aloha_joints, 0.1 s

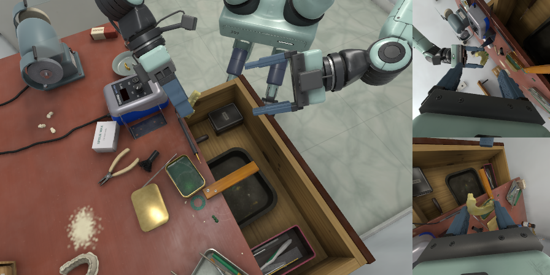R joints 2 38 22 47 -1 63 53, 562 -80 932, 36 59 -72, 64 41 65, 57. L joints 18 26 27 80 52 52 -60, 497 52 960, 35 -90 -26, 60 42 -68, 81. Torso joints 166. Camera 803 75 1343, -40 -19 -90, -34 94 -4
[0.316, 0.460, 0.471, 1.397, 0.909, 0.912, -1.053, 0.86, 0.026, 0.661, 0.384, 0.814, -0.011, 1.094, 0.927, 0.61, 0.166]

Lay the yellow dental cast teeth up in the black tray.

[0.384, 0.581, 0.565, 1.362, 1.041, 0.972, -1.271, 0.86, 0.137, 0.638, 0.479, 0.908, 0.142, 1.034, 0.882, 0.58, 0.166]
